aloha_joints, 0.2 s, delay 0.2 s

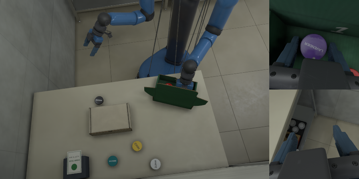R joints 33 -9 131 0 -80 0, 430 -447 156, 55 -37 -75, -55 -83 0, 80. L joints -10 -12 112 -11 -68 19, 480 182 23, 55 7 -83, 13 -99 0, 66. Torso joints 687. Base. Camera 942 159 1159, -34 -21 -92, -40 91 -7
[-0.179, -0.207, 1.958, -0.186, -1.189, 0.334, 0.71, 0.583, -0.154, 2.279, -0.003, -1.396, 0.000, 0.85, 0.687, 0.000, 0.000, 0.000]

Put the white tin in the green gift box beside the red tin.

[-0.165, -0.184, 2.151, -0.152, -1.391, 0.263, 0.71, 0.583, -0.154, 2.279, -0.003, -1.396, 0.000, 0.85, 0.687, 0.000, 0.000, 0.000]
